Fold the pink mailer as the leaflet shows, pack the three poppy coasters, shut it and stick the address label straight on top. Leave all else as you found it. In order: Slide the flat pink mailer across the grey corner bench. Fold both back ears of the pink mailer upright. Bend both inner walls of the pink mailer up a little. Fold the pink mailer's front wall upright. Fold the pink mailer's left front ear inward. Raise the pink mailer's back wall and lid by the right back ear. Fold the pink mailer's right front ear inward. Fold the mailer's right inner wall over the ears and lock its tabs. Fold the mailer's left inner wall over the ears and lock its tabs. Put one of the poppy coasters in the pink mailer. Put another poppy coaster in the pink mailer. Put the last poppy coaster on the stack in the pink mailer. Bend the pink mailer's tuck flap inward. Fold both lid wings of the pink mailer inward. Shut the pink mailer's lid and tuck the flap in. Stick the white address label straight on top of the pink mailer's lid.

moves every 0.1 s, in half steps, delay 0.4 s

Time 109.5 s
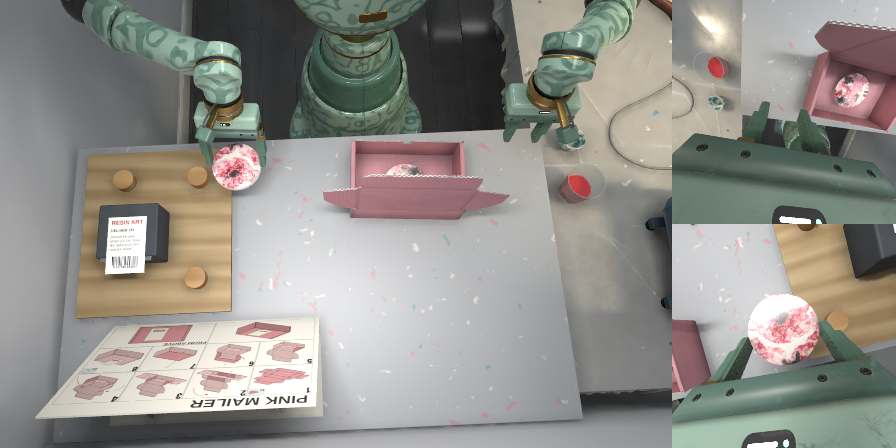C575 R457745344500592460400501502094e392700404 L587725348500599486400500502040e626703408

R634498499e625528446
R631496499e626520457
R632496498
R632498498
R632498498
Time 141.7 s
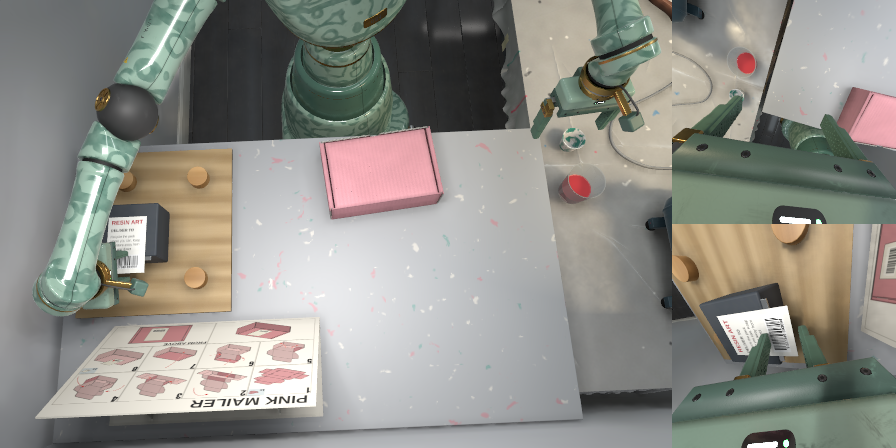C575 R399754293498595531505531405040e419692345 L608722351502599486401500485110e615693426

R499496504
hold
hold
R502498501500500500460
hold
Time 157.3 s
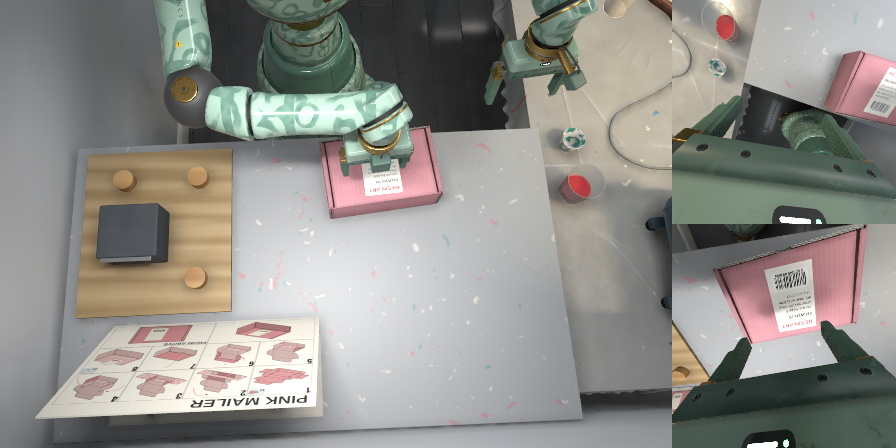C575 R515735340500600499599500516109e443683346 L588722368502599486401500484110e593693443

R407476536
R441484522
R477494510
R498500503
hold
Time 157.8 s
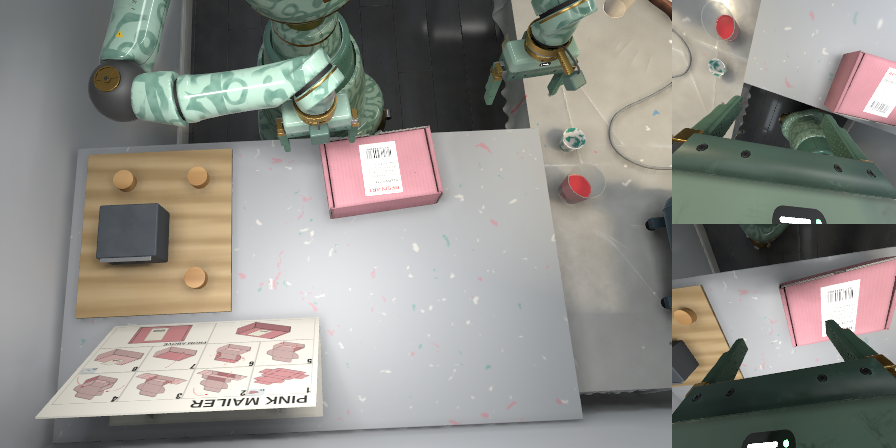C575 R490728350500600499599500516110e417677348 L588722368502599486401500484110e593693443

hold
hold
hold
hold
hold
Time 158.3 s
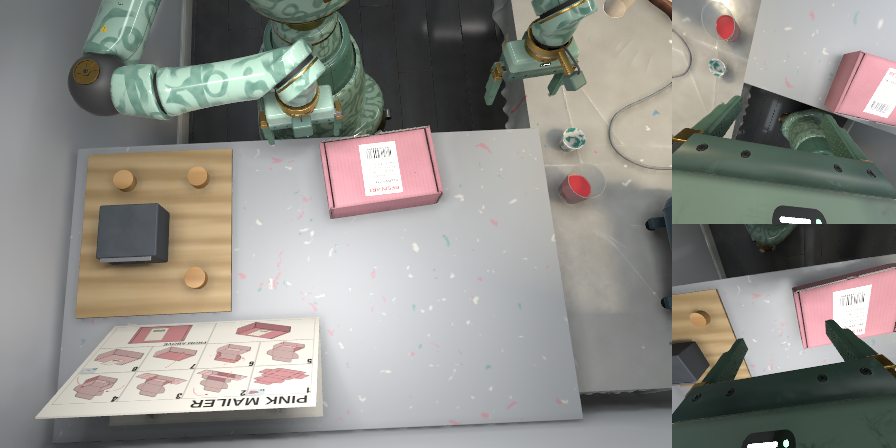C575 R487727351500600500599500516110e415677348 L588722368502599486401500484110e593693443

hold
hold
hold
hold
hold
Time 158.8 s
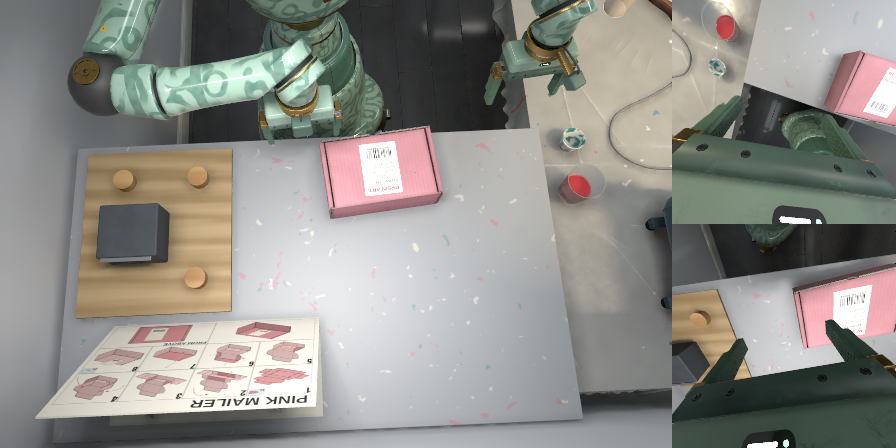C575 R487727351500600500599500516110e415677348 L588722368502599486401500484110e593693443

hold
hold
hold
hold
hold
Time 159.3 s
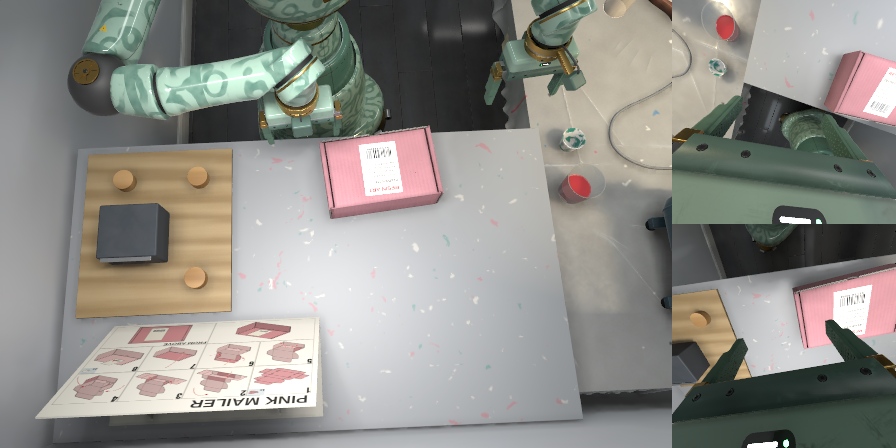C575 R487727351500600500599500516110e415677348 L588722368502599486401500484110e593693443

done
